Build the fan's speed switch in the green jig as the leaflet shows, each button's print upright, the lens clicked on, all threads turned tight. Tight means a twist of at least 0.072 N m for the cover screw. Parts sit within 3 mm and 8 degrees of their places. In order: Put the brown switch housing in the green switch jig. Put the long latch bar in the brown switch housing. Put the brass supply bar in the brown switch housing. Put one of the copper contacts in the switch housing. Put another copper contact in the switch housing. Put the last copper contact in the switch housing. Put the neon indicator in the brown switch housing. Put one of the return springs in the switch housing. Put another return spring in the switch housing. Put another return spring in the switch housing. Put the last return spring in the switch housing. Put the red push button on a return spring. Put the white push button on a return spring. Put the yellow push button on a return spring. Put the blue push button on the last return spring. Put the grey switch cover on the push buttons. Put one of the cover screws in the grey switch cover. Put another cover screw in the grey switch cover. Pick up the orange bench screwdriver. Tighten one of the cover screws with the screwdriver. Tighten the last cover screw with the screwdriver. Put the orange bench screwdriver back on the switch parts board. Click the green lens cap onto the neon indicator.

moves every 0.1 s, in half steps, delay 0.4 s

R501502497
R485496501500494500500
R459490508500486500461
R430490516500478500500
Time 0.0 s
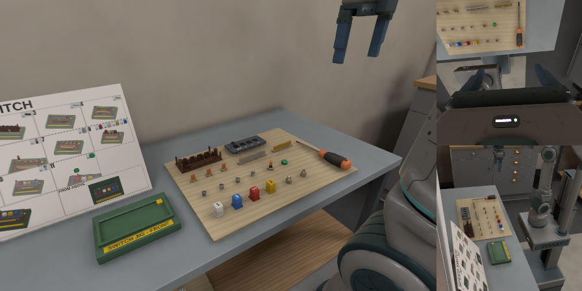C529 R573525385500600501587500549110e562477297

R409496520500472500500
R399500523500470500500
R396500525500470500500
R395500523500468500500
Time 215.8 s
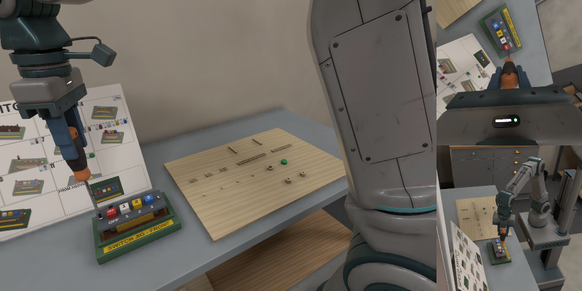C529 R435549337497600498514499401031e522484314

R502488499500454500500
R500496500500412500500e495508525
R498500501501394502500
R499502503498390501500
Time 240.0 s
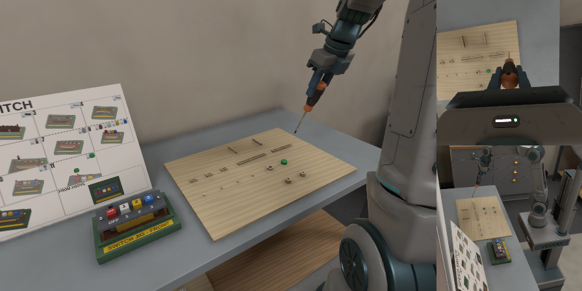C529 R568557421484594529589501546031e557480319

hold
hold
hold
R499500498
hold
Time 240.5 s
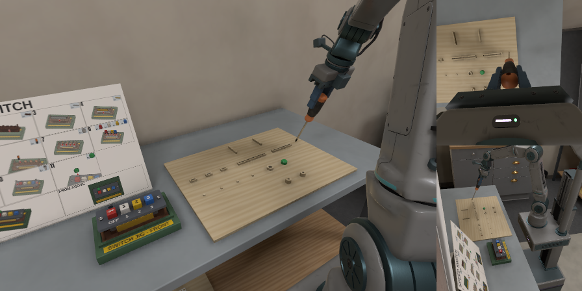C529 R570564421484594530588500548031e558480321

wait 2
R503508496
R506516490499500498508e508502507
R514522475494500497500
R524530459487502493500
R530540449483502489500
R531548443480500488500
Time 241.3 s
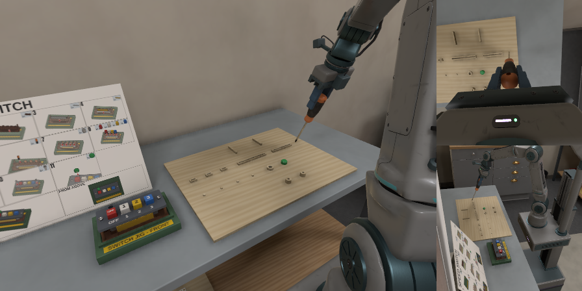C529 R569565421484594530588500548031e558480321

R531556441478500489500
R530564444478500489500
R527566452478500489500
R524568459479500490500
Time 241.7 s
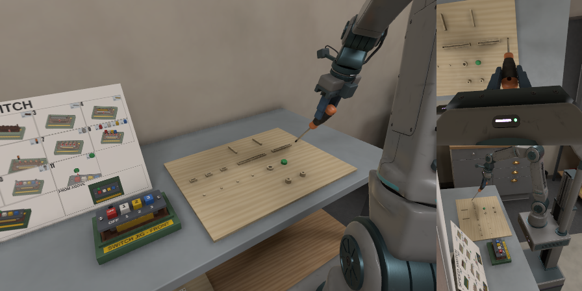C529 R574571412489597522588499548032e559480320

R517568467485500492500
R513566473490500494500
R509556482
R508546489497500499500
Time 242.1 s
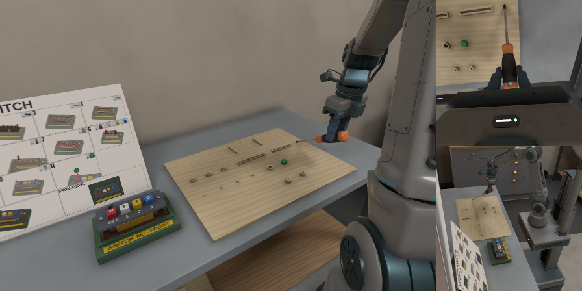C529 R581584402497600507588499548032e559481323

R505534493
R502522495
R501510497
hold
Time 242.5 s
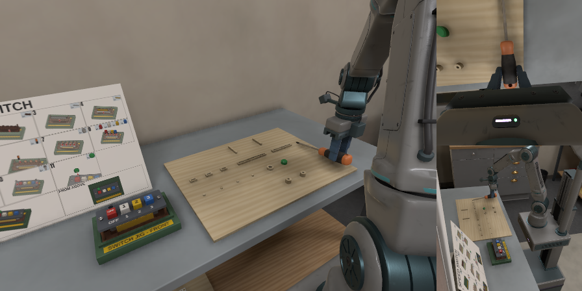C529 R583597397500600501588499548032e560483329

hold
R501512497500500500514
hold
hold
hold
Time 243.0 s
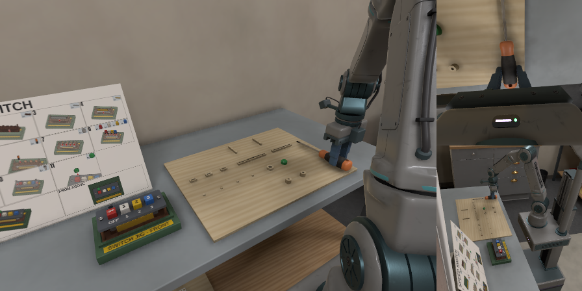C529 R583600397500600501588499548032e561484332

hold
hold
R500482500
R501466497
